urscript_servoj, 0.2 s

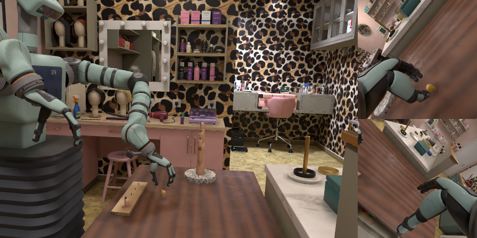R joints 13 147 -33 143 62 -13 83, 324 -367 291, 0 0 -100, 100 0 0, 81, tips 13 -10 103, 18 89 104, 3 90 105. L joints 86 22 -109 88 56 -72 134, 505 6 57, 7 0 -100, -100 -2 -7, 31, tips 13 -18 104, 20 -61 106, 5 -61 105. Torso joints 312. Base. Camera 669 -958 443, -11 98 -15, 99 12 3
servoj([0.2296, 2.5663, -0.5808, 2.5008, 1.0831, -0.2356, 1.4563]) # right
rq_move(0) # right
set_thumb([0.013, -0.010, 0.103]) # right
set_index([0.018, 0.089, 0.104]) # right
set_middle([0.003, 0.090, 0.105]) # right
servoj([1.5095, 0.3853, -1.9069, 1.5332, 0.9844, -1.2492, 2.3408]) # left
rq_move(158) # left
set_thumb([0.013, -0.018, 0.104]) # left
set_index([0.020, -0.061, 0.106]) # left
set_middle([0.005, -0.061, 0.105]) # left
set_torso([0.312])
set_base([0.000, 0.000, 0.0000])

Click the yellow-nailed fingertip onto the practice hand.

servoj([1.5074, 0.3669, -1.8955, 1.5219, 1.0262, -1.3167, 2.3993]) # left
set_base([0.000, 0.000, -0.0003])
